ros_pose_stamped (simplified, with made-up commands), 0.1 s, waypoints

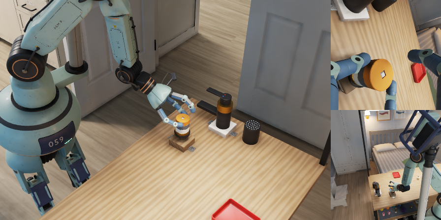R 371 340 132, 74 35 -58, 63 -66 41, 61, tips 0 -35 147, 39 22 146, -25 26 149. Base. Camera 1133 -479 1084, -56 53 -64, 69 72 0
pose: {position: {x: 0.3715, y: 0.3397, z: 0.1319}, orientation: {x: 0.787, y: 0.414, z: 0.458, w: 0.021}}
gripper: {position: 0.0609}
thumb: {thumb_x: 0.0000, thumb_y: -0.0347, thumb_z: 0.1469}
index: {index_x: 0.0390, index_y: 0.0224, index_z: 0.1465}
middle: {middle_x: -0.0246, middle_y: 0.0258, middle_z: 0.1488}
base: {forward: 0.0000, left: 0.0000, turn_left: 0.000}

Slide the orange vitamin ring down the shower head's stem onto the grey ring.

pose: {position: {x: 0.3726, y: 0.3415, z: 0.1506}, orientation: {x: 0.785, y: 0.417, z: 0.457, w: 0.019}}
gripper: {position: 0.0917}
thumb: {thumb_x: 0.0000, thumb_y: -0.0496, thumb_z: 0.1463}
index: {index_x: 0.0505, index_y: 0.0290, index_z: 0.1465}
middle: {middle_x: -0.0477, middle_y: 0.0322, middle_z: 0.1453}
base: {forward: 0.0005, left: 0.0002, turn_left: 0.000}
